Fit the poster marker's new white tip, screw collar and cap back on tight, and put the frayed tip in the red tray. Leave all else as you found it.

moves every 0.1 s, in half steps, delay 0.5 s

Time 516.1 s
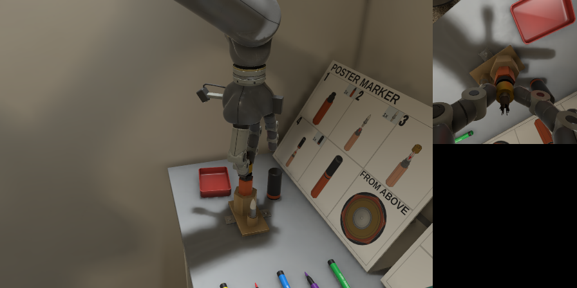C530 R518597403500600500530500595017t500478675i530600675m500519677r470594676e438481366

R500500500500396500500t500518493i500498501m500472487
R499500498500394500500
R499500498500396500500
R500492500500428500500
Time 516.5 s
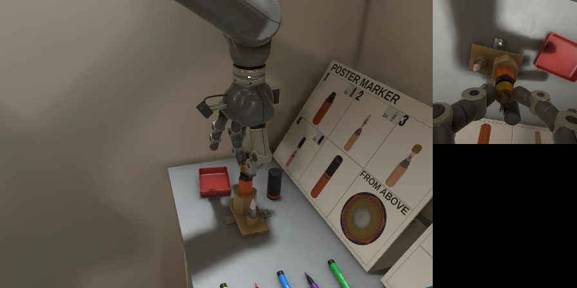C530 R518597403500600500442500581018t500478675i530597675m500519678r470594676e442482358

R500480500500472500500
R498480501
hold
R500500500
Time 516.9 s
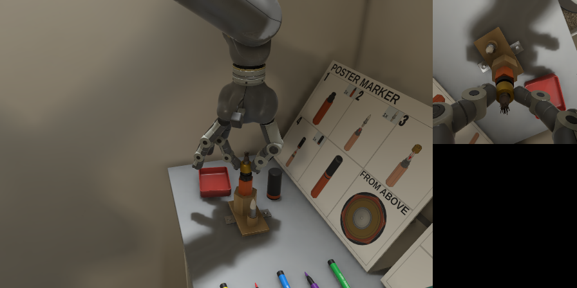C530 R518596402500600500401500514018t500478675i530595676m500519678r470594676e445483352

hold
hold
hold
hold
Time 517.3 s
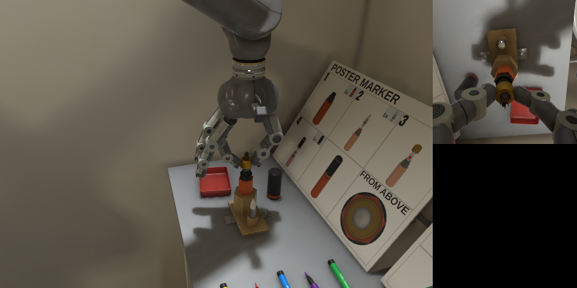C530 R517593402500600500400500491018t500478675i530595676m500519678r470594676e444482351

R500468500500510500500
R500438500500520500500
R497428493500528500500
R492446482500534500500
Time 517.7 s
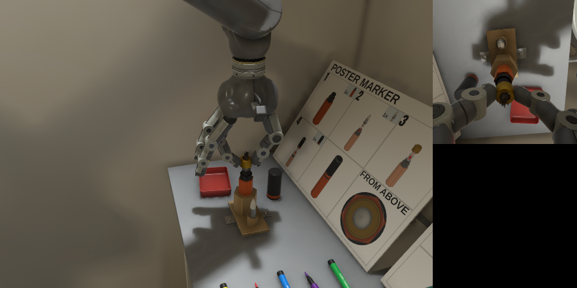C530 R518593402500600500400500491018t500478675i530595676m500519678r470594676e444482351

R486488460500528500500
R478532442500520500500
R477562434500512500500
R477574434
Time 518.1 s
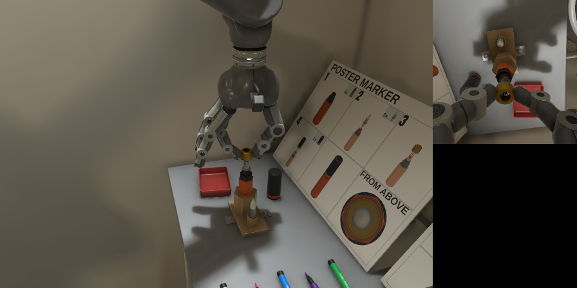C530 R517585402500600500400500502018t500478675i530595676m500519678r470594676e440478351

R476580436
R477584440e512510482
R480588446
R483588453
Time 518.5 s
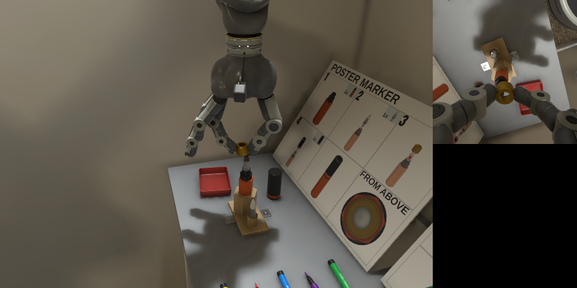C530 R514585392501600500402501521018t500478675i530595676m500519678r470594676e437474346

R486582467
R492572480t500513495m500479491
R495556489t500505499m500492498
R498538496t500499500m500501500
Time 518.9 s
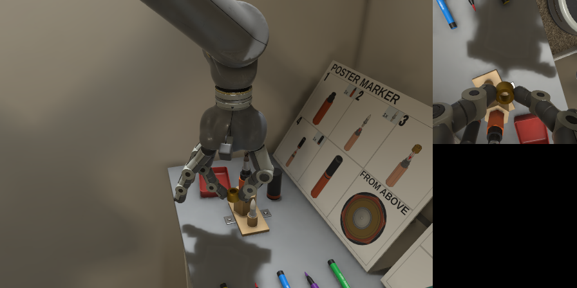C530 R509604379500600500402500522018t500478675i530595676m500519678r470594676e440476341

R500518500500504500500t500498500m500502500
R500504500500506500500t500497500m500503500
R500502500500504500500t500495500m500503500
Rt500492500i500515492m500507500r500514493
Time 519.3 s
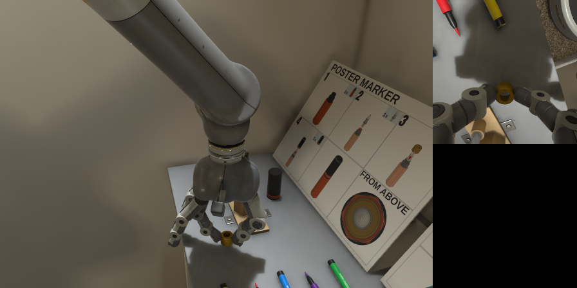C530 R507621372500600500402500522018t500478675i530595676m500520678r470594676e445482340

Rt500490500i500517491m500508500r500517491
R500502500t500491500i500521487m500508500r500517490
R500498500t500493501i500516489m500506501r500516489
R501474502t500495501i500513490m500505501r500514490
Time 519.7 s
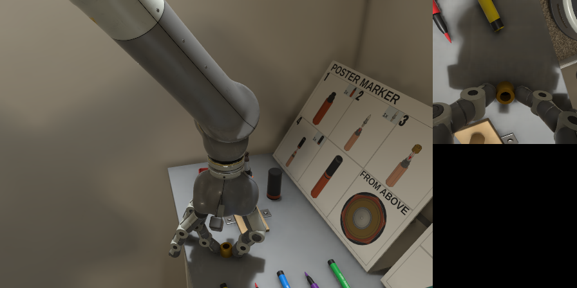C530 R507624372500600500403500524022t500477675i530595676m500522678r470594676e446483340

R503446507t500503500m500494499r500511492
R507424521t500513497i500499501m500480494r500501500
R513418536t500505500i500503497m500495500r500502498
R519422551t500504500m500498501r500502498
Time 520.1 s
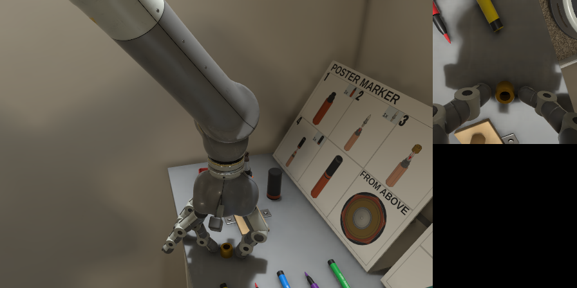C530 R507624372500600500403500525037t500468675i530613666m500529677r470611667e446483340

R523430560t500502501m500503503
R526436567t500501500m500498500
R525442572t500510497i500496504m500483494r500496503
R525450570500494500500t500502500i500500501m500496499r500499500
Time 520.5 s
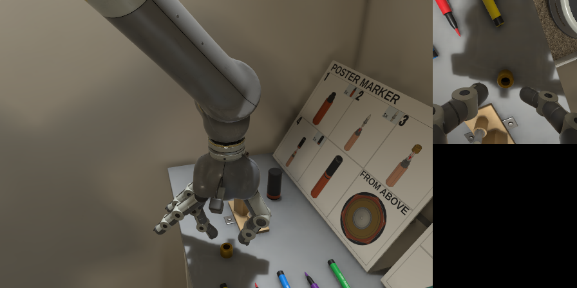C530 R508612375501600500403500525026t500472675i530622660m500521675r470622660e441477341

R525462565500486500500t500510497i500495504m500486495r500496504
R520488548500478500500t500498502i500502498m500509504r500503497
R512512530500474500500i500503497
R505524513500482500500i500503497m500511504
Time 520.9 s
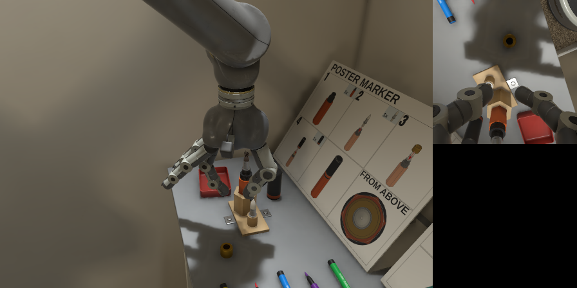C530 R513596389500600500403500525024t500474675i530624657m500521677r470624657e439476347

R502526504i500505496r500505496
R501516502i500505496r500505496
R498506501i500505496
hold
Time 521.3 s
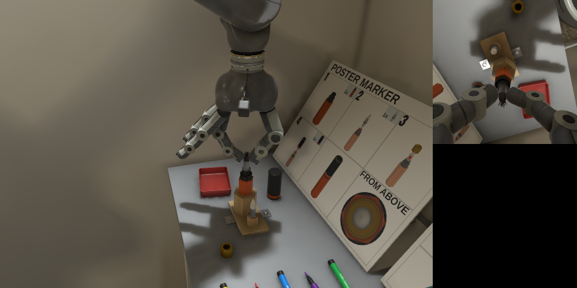C530 R517591401500600500401500512011t500479674i530619662m500514676r470623659e443481352

Ri500501499
Rt500504500m500495500
Rt500505500
Rt500505500m500495500
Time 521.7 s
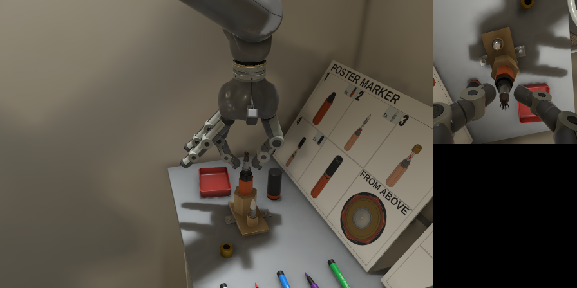C530 R518595403500600500400500507022t500476676i530623659m500522678r470623659e444483353

Rt500505500m500494500
Rt500505500m500495500
Rt500507498i500500499m500489496r500499501
Rt500516493i500497502m500475488r500496504
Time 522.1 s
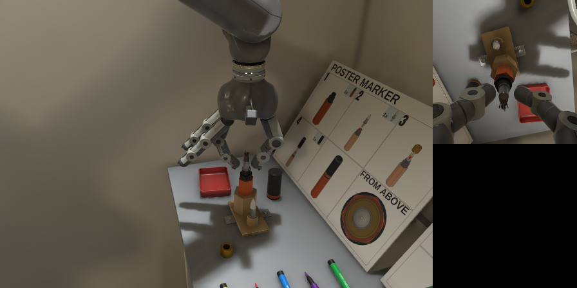C530 R517595403500600500400500507019t500478676i530623658m500520678r470625657e444483353

Rt500522489i500493505m500467481r500492506
R500496500t500519491i500493506m500472485r500492507
R500478500t500518492i500495504m500473486r500492506
R498458501500498500500i500497502m500473487r500492506
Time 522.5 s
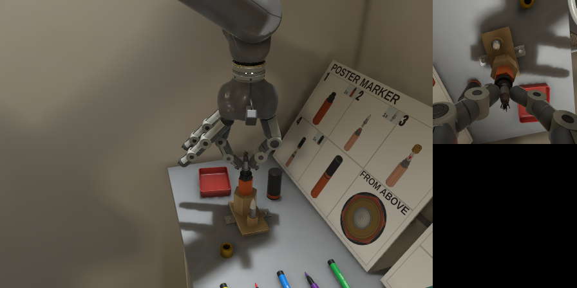C530 R518595403500600500400500507009t500482676i530623659m500515679r470625657e444483353

R492452508500484500500t500517493i500497502r500491506
R484462518500472500500i500497502
R464490534500480500500i500497502r500501499
R451516549500492500500
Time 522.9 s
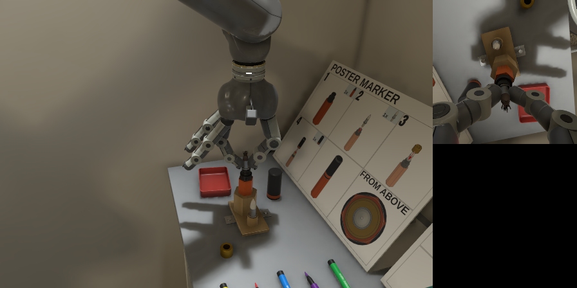C530 R518594403500600500400500507005t500484675i530612667m500513677r470618663e443482353

R451548549t500516493m500474488r500505497
R459574541
R466586533t500515493m500476488
R472582527t500515494
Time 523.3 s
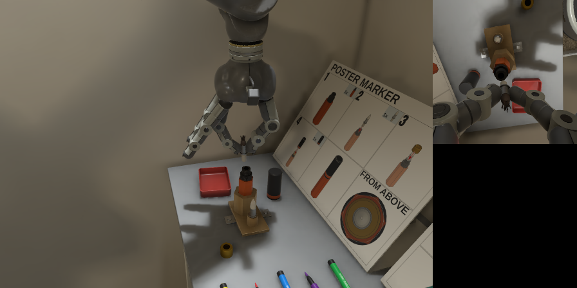C530 R515586405500600500400500494006t500484675i530609670m500513678r470604673e440478353

R480568519500498500500t500514494m500477489
R489550511
R495526504
R498508501
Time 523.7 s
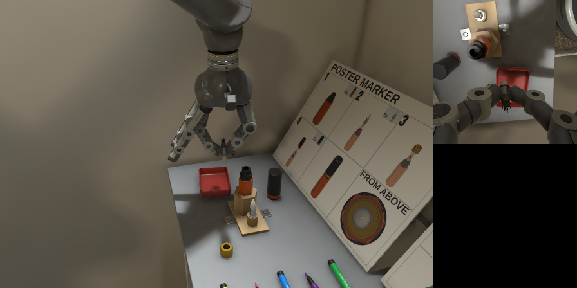C530 R505598415500600500400500492006t500484675i530607671m500513678r470606671e441481358

hold
hold
R500514500t500511496i500499501m500482492
R500526500t500508497m500486494
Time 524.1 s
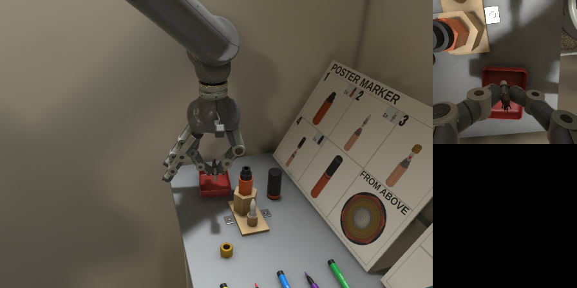C530 R501612419500600499400500492006t500484675i530607671m500513678r470608670e444486362

R500532500t500507497i500499500m500488495
R498528501t500506498i500501499m500490496
R500516504t500505498m500491496
R499504509m500492497
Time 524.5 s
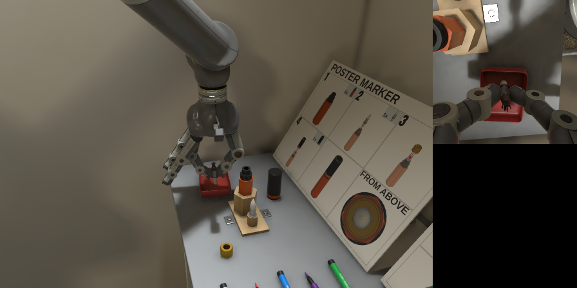C530 R501612419500600500400500492006t500484675i530607671m500513678r470608670e444486361

R499502513t500504498i500506496r500501499
R498504516i500507496m500493498r500502499
R499506518t500504499i500507495r500503498
R499508518i500507495
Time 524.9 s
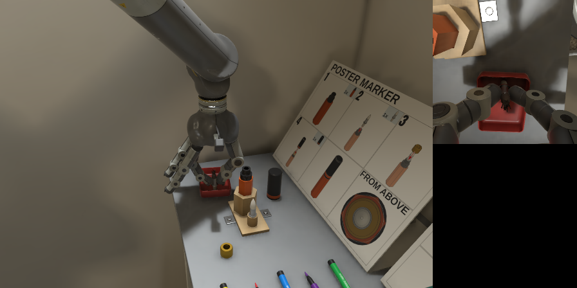C530 R501618419500600500400500492007t500484676i530603673m500514678r470608670e446489363

R500510515r500503498
R500510511t500503499i500501500m500495498
R500506504500504500500t500501499i500498501m500498499r500499500
R499502503500506500500t500499500i500497502m500501500r500499501
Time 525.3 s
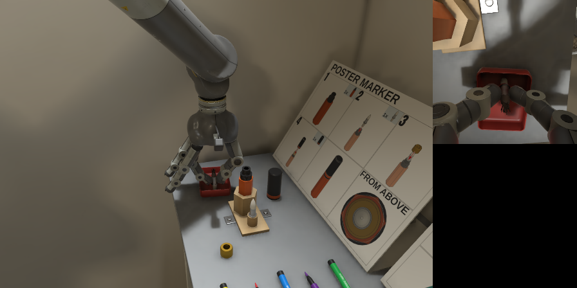C530 R500619422500600500400500492007t500483675i530606672m500514678r470607671e446491365

Rt500498500m500502500
R500500500502502499500t500496500m500503500
Rt500495500m500504500
R500500500500500500500t500494500i500508494m500506500r500507495
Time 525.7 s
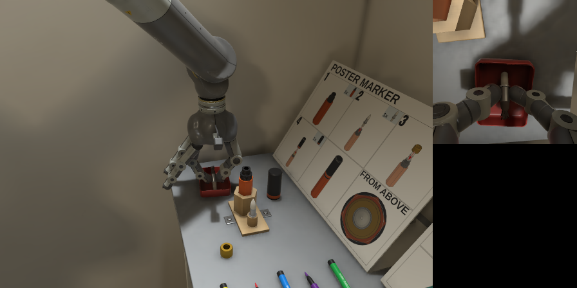C530 R500621425500600500400500492008t500483676i530611668m500514678r470611668e447493367

R500500500i500512491r500509493
Ri500512491
Ri500510492r500505495
R500496500i500506495r500505496
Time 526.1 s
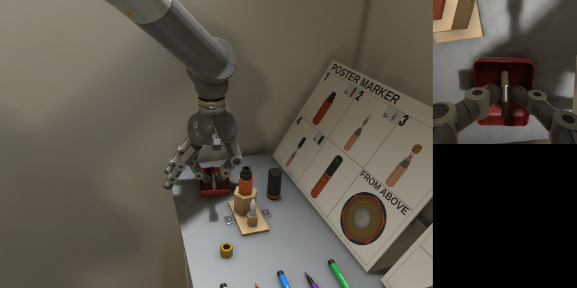C530 R500621425500600500400500495013t500481676i530608670m500517678r470610669e447493367

R502474499i500504496
R502448495500502500500
R512428476500504500500r500505496
R525422455500506500500r500505495e479458470
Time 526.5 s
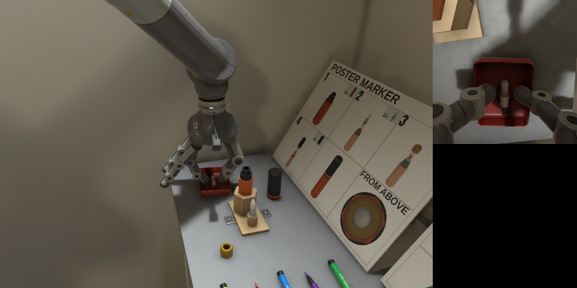C530 R500621425500600500400500495023t500476676i530619662m500522678r470616665e447493367

R534422441500506500500
R538426435500506500500r500504496
R540432429498506501500
R542440429499506503500
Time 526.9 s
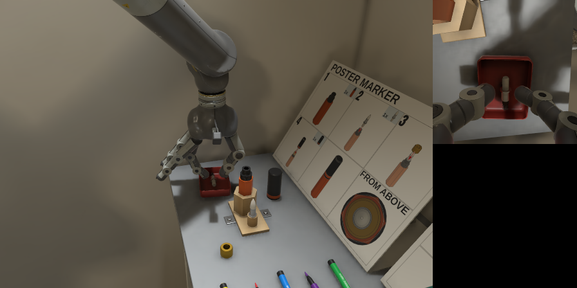C530 R501613425500600500400500496023t500476676i530624658m500522678r470620661e444487364

R543460426501508502500
R542488424500508500500
R535532438498506501500r500505496
R524572458498504501500
